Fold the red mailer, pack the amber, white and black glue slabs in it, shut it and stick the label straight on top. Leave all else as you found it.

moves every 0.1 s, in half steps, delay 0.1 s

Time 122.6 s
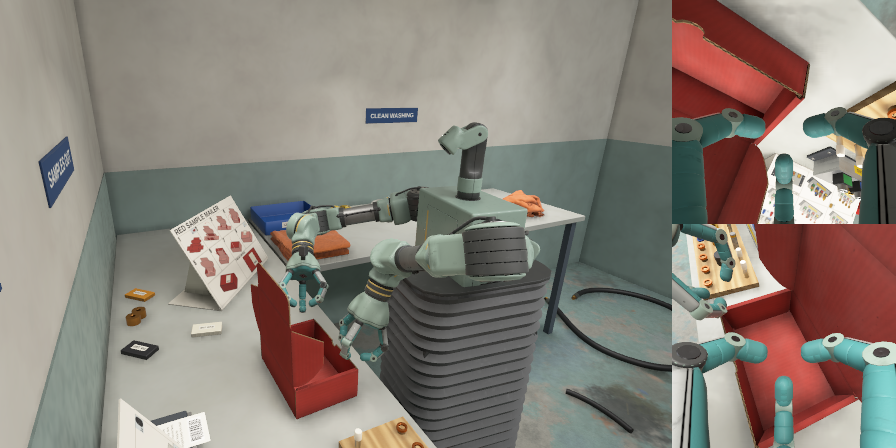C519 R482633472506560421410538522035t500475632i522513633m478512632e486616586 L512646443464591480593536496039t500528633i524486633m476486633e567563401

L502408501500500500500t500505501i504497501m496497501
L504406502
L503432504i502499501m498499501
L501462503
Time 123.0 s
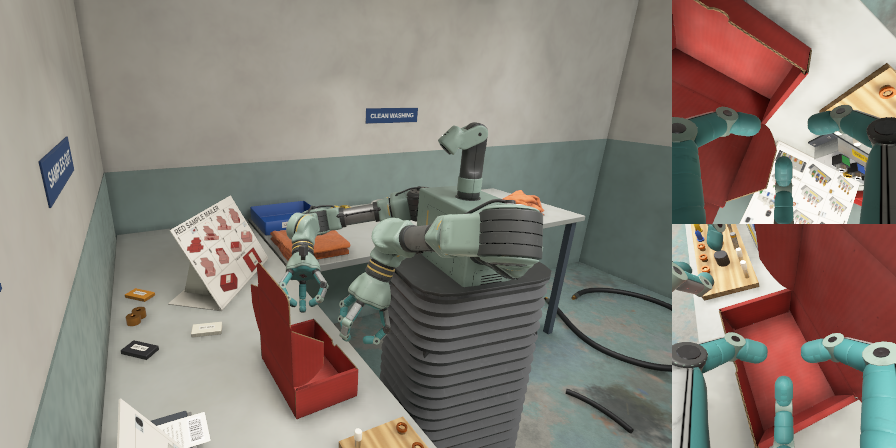C519 R482633472506560420410538522035t500475632i522513633m478512632e486616586 L512633443464591480593536496049t500533634i528484634m472484634e572556401

hold
hold
hold
hold
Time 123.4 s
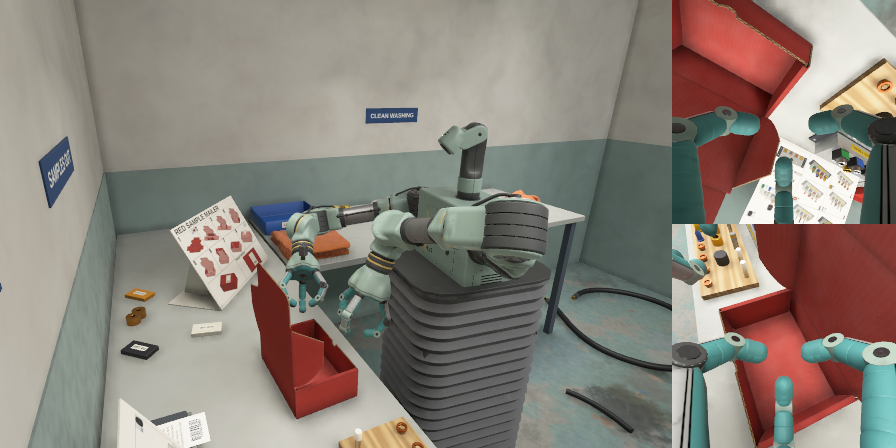C519 R482633472506560421410538522035t500475632i522513633m478512632e486616586 L512630443464591480593535496049t500533634i528484634m472484634e574554402

R504494502 L504494502
R504486502e501492498 L504486502e496494500
R502474501e501478498 L502474501e496482500
R502458501e501462498 L501460503e494466499
R502446501e501450498 L501446503e495452502
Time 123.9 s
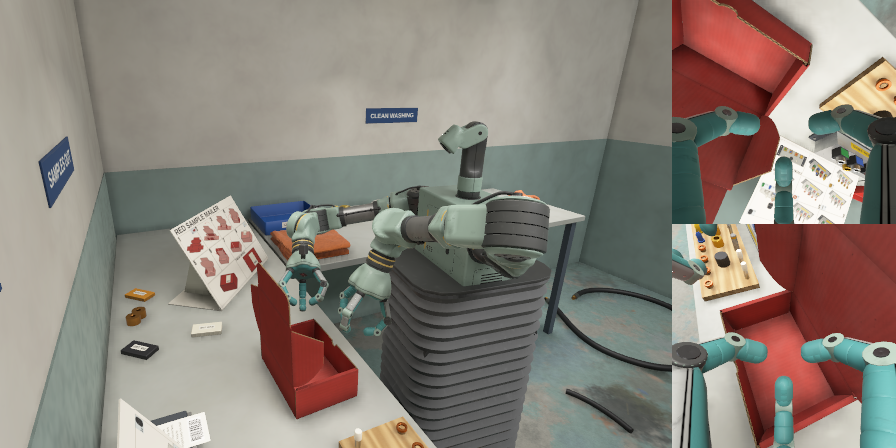C519 R482631472506560420410538522035t500475632i522513633m478512632e486614586 L512628443464591480593535496049t500533634i528484634m472484634e574553402

R503434504e499442497 L501434503e499442502
R503432504e499440497 L502432501e499442502
R503434504e499440497 L502434501e499442502
R502438501e499444497 L502438501e497444501
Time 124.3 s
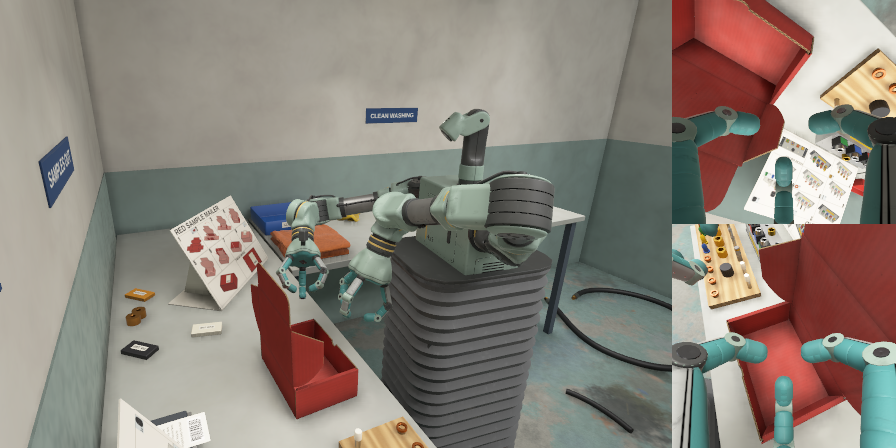C519 R482622472506560420410538522035t500475632i522513633m478512632e486605586 L512619443464591480593535496049t500533634i528484634m472484634e575544402

R502442501e501446498 L501442503e495446502
R502444501e501446498 L501444503e495448502
R501446503e501450498 L503446504e493450501
R501442503e501446498 L504442502e496448500
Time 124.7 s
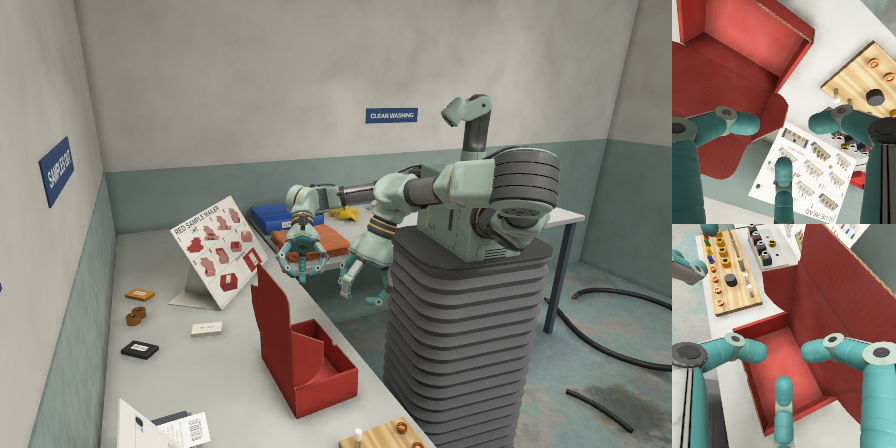C519 R482612472506560420410538522035t500475632i522513633m478512632e485595586 L512609443464591480593535496049t500533634i528484634m472484634e575534402

R501440503e501444498 L504440502e496444500
R504438502e501442498 L502438501e496442500
R504438502e501442498 L501438503e495442502
R504442502e501444498 L501440503e495444502
